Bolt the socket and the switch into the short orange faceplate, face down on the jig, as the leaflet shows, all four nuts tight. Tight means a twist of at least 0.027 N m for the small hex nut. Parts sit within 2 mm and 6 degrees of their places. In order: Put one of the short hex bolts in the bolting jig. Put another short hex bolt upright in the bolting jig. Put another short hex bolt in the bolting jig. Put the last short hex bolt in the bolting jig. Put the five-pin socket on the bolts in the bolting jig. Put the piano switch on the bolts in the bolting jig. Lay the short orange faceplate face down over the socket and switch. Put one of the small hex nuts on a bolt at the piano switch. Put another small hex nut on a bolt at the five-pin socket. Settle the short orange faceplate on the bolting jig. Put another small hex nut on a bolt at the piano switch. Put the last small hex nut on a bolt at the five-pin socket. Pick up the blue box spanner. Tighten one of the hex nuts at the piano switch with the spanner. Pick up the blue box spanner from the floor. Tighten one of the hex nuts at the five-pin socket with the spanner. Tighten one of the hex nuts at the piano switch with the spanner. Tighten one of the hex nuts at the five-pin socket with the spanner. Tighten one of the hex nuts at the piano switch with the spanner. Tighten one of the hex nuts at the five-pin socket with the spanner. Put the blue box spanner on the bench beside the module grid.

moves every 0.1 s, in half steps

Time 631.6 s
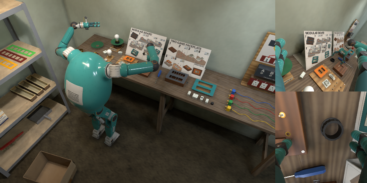C548 R532827643504600507548492587111t500435646i512563646m488563647e533766565 L401746703598508516518464408126t500575645i512426647m488426647e304794657

R507502504
hold
hold
R501500501
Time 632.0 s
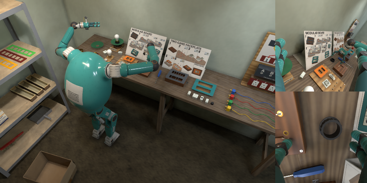C548 R532827644504600507548492587110t500436645i512563646m488563647e533766565 L401746703598508516518464408126t500575645i512426647m488426647e304794657

hold
R500498500
R500496500
R499492499
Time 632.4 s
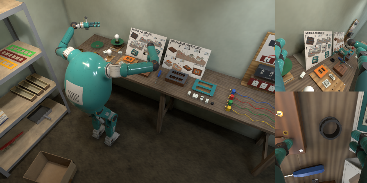C548 R532826644504600507548492587109t500437646i512563646m488563647e533766565 L401746703598508516518464408126t500575645i512426647m488426647e304794657

R497488497t500499500
R494486497
R491484495
R490484493
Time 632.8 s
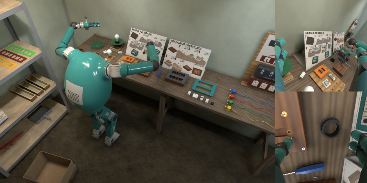C548 R531823643504600507548491587110t500436646i512563646m488563647e533764564 L401746703598508516518464408126t500575645i512426647m488426647e304794657

R493490496
hold
R500500500
R500500500
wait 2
Rt500499500m500501500
Rt500496500i500503500m500503500
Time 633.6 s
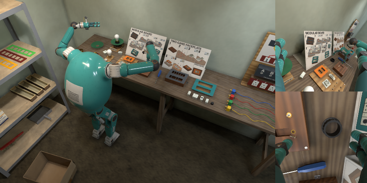C548 R530822643504600507548492587110t500436646i512563646m488563647e533764564 L401746703598508516518464408126t500575645i512426647m488426647e304794657

Rt500492500i500507500m500507500
Ri500509500m500509500
Rt500494500i500508500m500508500
Rt500496500m500504500
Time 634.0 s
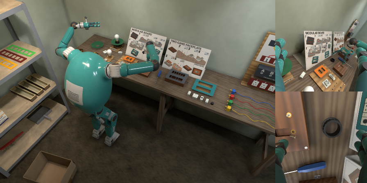C548 R530822643504600507548492587126t500427646i512573646m488574646e533764564 L401746703598508516518464408126t500575645i512426647m488426647e304794657

Rt500497500
hold
hold
R497500497500492500500t500509500i500491500m500491500
R496498493499482499500t500512500i500487500m500487500
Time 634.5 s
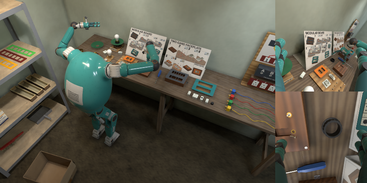C548 R530822642504600507547492588126t500425646i512574646m488574646e533764563 L401746703598508516518464408126t500575645i512426647m488426647e304794657

R494498489496466499500t500511500i500488500m500488500
R491496483494452500500t500508500i500489500m500489500
R487498479492444500500t500507500i500488500m500488500e503488491
R485498478492438500500t500506500i500488500m500488500
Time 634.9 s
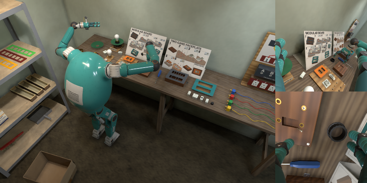C548 R529821639502600505520494598102t500439646i512558647m488558647e534762562 L401746703598508516518464408126t500575645i512426647m488426647e304794657

R485498478493436502500t500506499i500488500m500489500
R487502476494436503500t500507499i500488495m500488495
R487506476497436503500t500507500i500488491m500488491
R485508478500436503500t500508500i500487485m500487485
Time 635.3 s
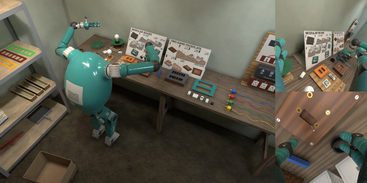C548 R525822634499600501466499594075t500448645i512540643m488540643e535762559 L401746703598508516518464408126t500575645i512426647m488426647e304794657

R485510478503436503500t500509497i500489488m500489488
R487514476503438503500t500510493i500490492m500490492
R488518478503440503500t500509490i500490497m500490497
R488520480503446503500t500513486i500488499m500489499
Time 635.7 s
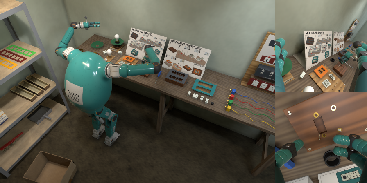C548 R522824629497600503431496572053t500459641i512528631m488528631e535762553 L401746703598508516518464408126t500575645i512426647m488426647e304794657

R491522486501464501500t500511490i500488500m500488500e502500486
R496522493501482501500t500509494i500495500m500493500
R499514499t500506498i500495500m500495500
Rt500505500i500497500m500497500
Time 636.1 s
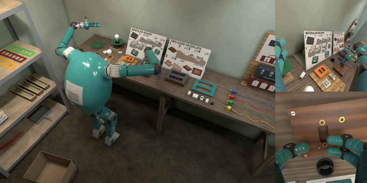C548 R521829627494600503416494554028t500472629i512517630m488517630e536763551 L401746703598508516518464408126t500575645i512426647m488426647e304794657

Rt500507500i500497500
Rt500507500m500498500
Rt500506500
Rt500505500
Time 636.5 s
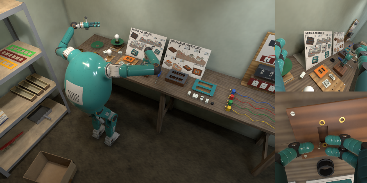C548 R521829627494600503416494555018t500480629i512514630m488514630e536763551 L401746703598508516518464408126t500575645i512426647m488426647e304794657

Rt500505500
Rt500502499i500498499m500498499
Rt500501500i500499500m500500501
Rt500502499i500498499m500498499
Rt500502500i500501500m500501500
hold
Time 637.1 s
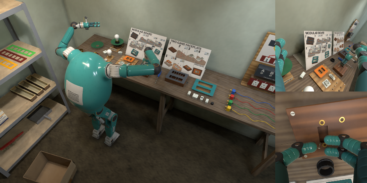C548 R521829627494600503417494555012t500485629i512513630m488513630e536763551 L401746703598508516518464408126t500575645i512426647m488426647e304794657

Ri500501501
hold
hold
R501504499500496500500
R503508500t500502499i500498499m500498499
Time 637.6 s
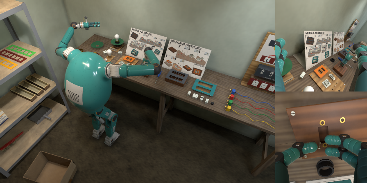C548 R521829627494600503416494553012t500485629i512514631m488514630e536763551 L401746703598508516518464408126t500575645i512426647m488426647e304794657

R501512501501494499500t500502500i500497500m500497500
R500512500500494497500i500499500m500499500
R500510500499494499500t500502499i500498499m500498500
R500510500t500499500i500499500m500500501
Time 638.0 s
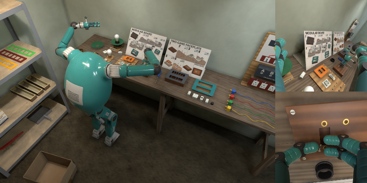C548 R521832627495600503413495550008t500487629i512512630m488512630e536764552 L401746703598508516518464408126t500575645i512426647m488426647e304794657

R500506500500498500500t500502499i500498499m500498499
R500502500t500500501i500500501m500499500
Rm500500501
Rm500500501
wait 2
R501502499
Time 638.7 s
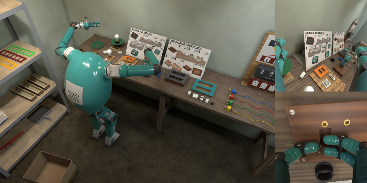C548 R521832627495600503413495549007t500487629i512512631m488511631e536765552 L401746703598508516518464408126t500575645i512426647m488426647e304794657

hold
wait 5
R500502500
R500504500
hold
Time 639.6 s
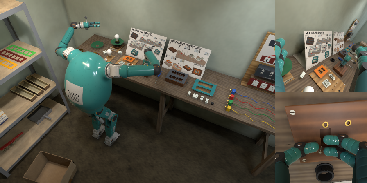C548 R521833627495600503413495549007t500487629i512512631m488511631e536765552 L401746703598508516518464408126t500575645i512426647m488426647e304794657

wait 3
Rt500504501i500495500m500496500
Rm500495500
Rt500505501i500495500m500495500
Rt500504500i500495500m500495500
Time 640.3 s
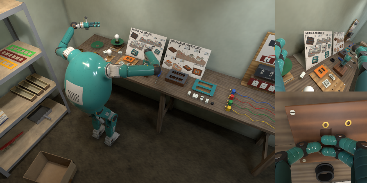C548 R521833627495600503413495549000t500491630i512507631m488507631e536765552 L401746703598508516518464408126t500575645i512426647m488426647e304794657

Rt500500499i500499499m500499499
Rt500502498i500497498m500497498
Rt500502498i500497498m500497498
Rt500503499
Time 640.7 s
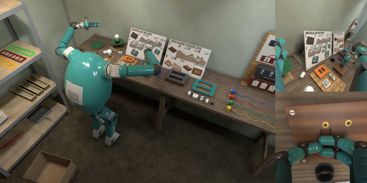C548 R521833627495600503413495549000t500494628i512504630m488504630e536765552 L401746703598508516518464408126t500575645i512426647m488426647e304794657

hold
hold
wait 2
R500498500
R500496500
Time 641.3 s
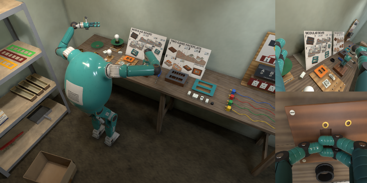C548 R521833627495600503413495549000t500494628i512504630m488504630e536765552 L401746703598508516518464408126t500575645i512426647m488426647e304794657

R500494500
R500494500
hold
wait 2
R501498501
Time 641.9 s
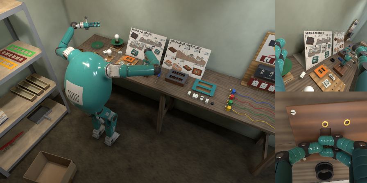C548 R521832627495600503413495549000t500494628i512504630m488504630e536765552 L401746703598508516518464408126t500575645i512426647m488426647e304794657

R503494503
R507492504
R507492504
R507494504
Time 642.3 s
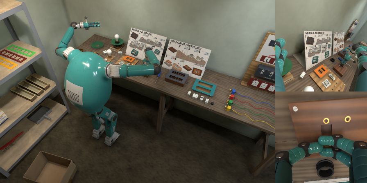C548 R522830627495600503413494550000t500494628i512504630m488504630e536764552 L401746703598508516518464408126t500575645i512426647m488426647e304794657

R507494504
R507492504
R504490501
hold
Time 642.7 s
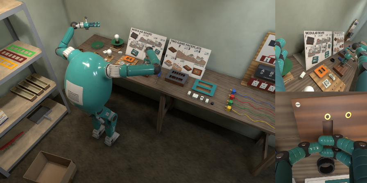C548 R524829628495600503413495549000t500494628i512504630m488504630e536763553 L401746703598508516518464408126t500575645i512426647m488426647e304794657

R500498500
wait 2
Rt500500499i500499500m500500499
R500500503t500495501i500505501m500505501
Rt500489502i500511501m500511501
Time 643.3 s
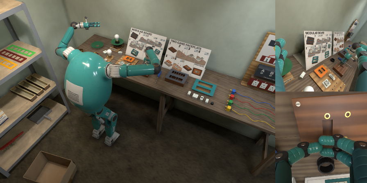C548 R524828628495600503413495549000t500492629i512506630m488506630e536763553 L401746703598508516518464408126t500575645i512426647m488426647e304794657

R500500503t500488502i500513500m500512501
Rt500492500i500509500
Ri500505500
hold
Rm500501500
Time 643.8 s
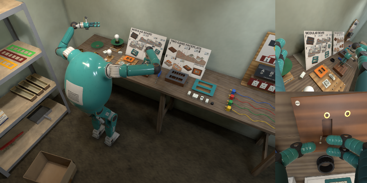C548 R524828629495600503413495549017t500482629i512516630m488516630e536763553 L401746703598508516518464408126t500575645i512426647m488426647e304794657

hold
hold
R497504497499494499500t500505500i500496500m500496500
R497510494499488499500i500495500m500495500
R497512494497486497500i500495500m500495500
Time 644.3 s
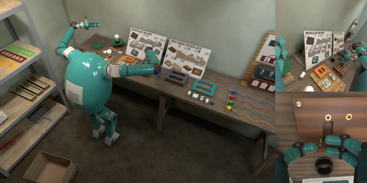C548 R523829628496600502411495546012t500485629i512514631m488514631e535764553 L401746703598508516518464408126t500575645i512426647m488426647e304794657

R497512494498486496500t500500499i500499500m500499500
R496512496500488497500t500502499i500498499m500498499
R497512494500488497500t500498500i500499500m500499500
R498506496t500501500i500498499m500498499
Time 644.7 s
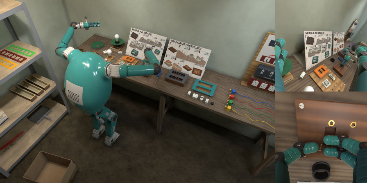C548 R523832627498600501407498536008t500486629i512512630m488511630e535765553 L401746703598508516518464408126t500575645i512426647m488426647e304794657

R499502499t500501501i500499500m500499500
Rt500502500
Rt500503499i500498499m500498499
Rt500500501i500500501m500500501
Rt500500501
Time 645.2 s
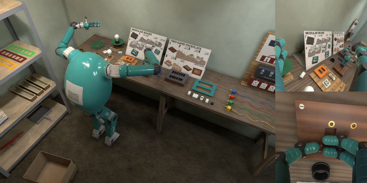C548 R522832627498600501407498536006t500488630i512511631m488511631e535765553 L401746703598508516518464408126t500575645i512426647m488426647e304794657

Rm500501501
hold
R500502500
R500504500
R500504500
hold
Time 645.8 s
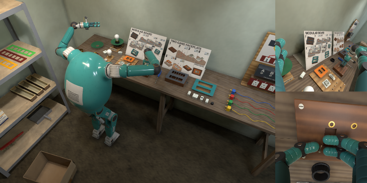C548 R522833627498600501407498536006t500488630i512511631m488511631e535765553 L401746703598508516518464408126t500575645i512426647m488426647e304794657

R500502500
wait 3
R500502500
hold
hold
Rt500505500i500495500m500495500
hold
Ri500495500m500495500
Rt500499500i500499500m500499500
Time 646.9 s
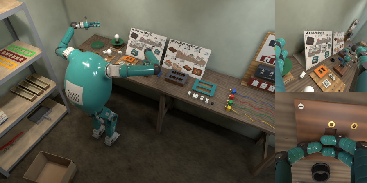C548 R522833627498600501407498536000t500493629i512507631m488506631e535765553 L401746703598508516518464408126t500575645i512426647m488426647e304794657

Rt500501499i500498499m500498499
Rt500502498i500497498m500498498
hold
Rt500502499
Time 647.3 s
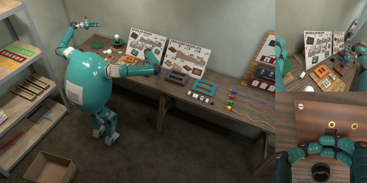C548 R522833627498600501407498536000t500494628i512505629m488505629e535765553 L401746703598508516518464408126t500575645i512426647m488426647e304794657

Ri500499500m500499500
hold
hold
R500492500
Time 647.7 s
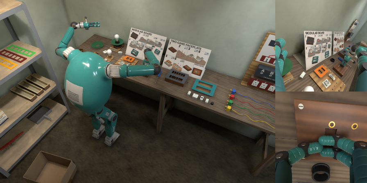C548 R522833627498600501407498536000t500494628i512504629m488504629e535765553 L401746703598508516518464408126t500575645i512426647m488426647e304794657

R500486500m500499500
R500482500
R500482500
R501480501
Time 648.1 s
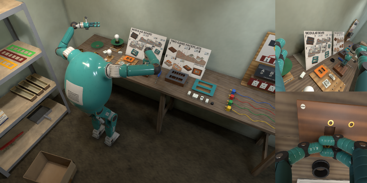C548 R522830627498600501407498536000t500494628i512504630m488504629e536764553 L401746703598508516518464408126t500575645i512426647m488426647e304794657

R501482499
R501490499
hold
hold
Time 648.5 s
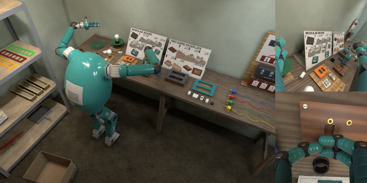C548 R523827627498600501407498536000t500494628i512504630m488504629e536763552 L401746703598508516518464408126t500575645i512426647m488426647e304794657

R500490500 L510506490501500501500t500496500i500504500m500504500
R500478500500502503500 L521512478503502503500t500488500i500512500m500512500
R500466497504510510500 L540524461504504504500t500488500i500512500m500512500
R501460493509520520500 L558534442507506507500t500490500i500511500m500511500
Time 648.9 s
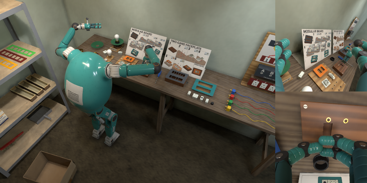C548 R523823627495600502408495539000t500494628i512504630m488504629e536761551 L406749699598509515517467407112t500565646i512436647m488436647e304794657

R501466490511528527500 L570540429509508508500t500493500i500511500m500511500
R501474490512534531500 L576542423509508508500t500494500i500511500m500511500
R501482490511534535500e502488455 L579546423509508508500t500494500i500511500m500511500
R503484491509534537500 L576544423510508510500t500494500i500511500m500511500
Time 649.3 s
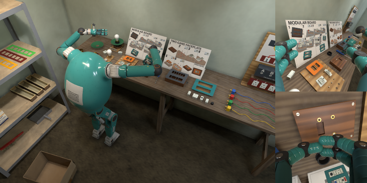C548 R522817625478597512421475555000t500494628i512504630m488504629e537758542 L420758685598514511515473405093t500558646i512447647m488447647e307794659

R504486490507534537500 L576544423510510510500t500493500i500511500m500511500
R503486489505532538500 L576544423509510508500t500492500i500511500m500511500
R501488490504530540500 L576544423510510507500t500491500i500512500m500512500
R501488490501528540500 L577544425510510507500t500491500i500512500m500512500
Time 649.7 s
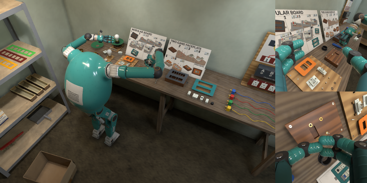C548 R522814623457587525447453571000t500494628i512504630m488504629e536758534 L437768669598520506510481402072t500550646i512460647m488460647e319797665

R501490490500528541500 L577544425509508508500t500491500i500510500m500510500
R501490490500528541500 L576544423509508508500t500491500i500505500m500505500
R500492489497526541500 L576544423510510507500t500489500i500504500m500504500
R498492490495522543500 L577546425509510505500i500501500m500501500
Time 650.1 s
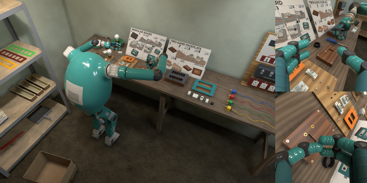C548 R522810621437568537484442580000t500494628i512504630m488504629e536760529 L456780650597526500503489401050t500537646i512470647m488470647e341807666

R500494492494520544500 L576546426507510507500t500494498i500507498m500507498
R500494492493520545500 L576544426507512507500t500496500i500501500m500501500
R500494492493518545500 L576546426509512505500t500493499i500505499m500505499
R498494490493516545500e494542492 L577548427509510505500t500486497i500509498m500509498e581518470
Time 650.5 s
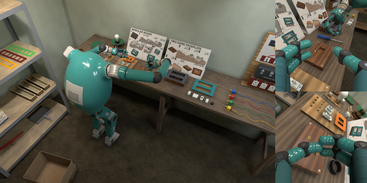C548 R522808619424547544515446583000t500494628i512504630m488504629e535765527 L474790634595531494495495400039t500530645i512474646m488474646e361814661

R497494492490514546500e493556493 L580552436507508504500t500499500i500498500m500498500e576514467
R500494492488512547500e489562495 L585556446506508503500
R498494493490510546500e489562497 L588562454506506503500
R498494493491506541500e487556499 L588564465503504503500
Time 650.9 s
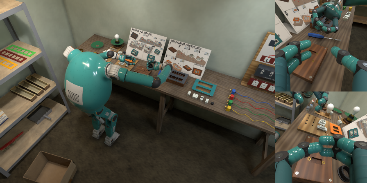C548 R521806617416522549539462584000t500494628i512504630m488504629e533777526 L492803621594534490489500401037t500528645i512473646m488473646e377816654

R498498496492504528500e489544500 L586566477
R500496497495502517500 L578558488t500501500
L555544494
R499500501500500503500 L532528498
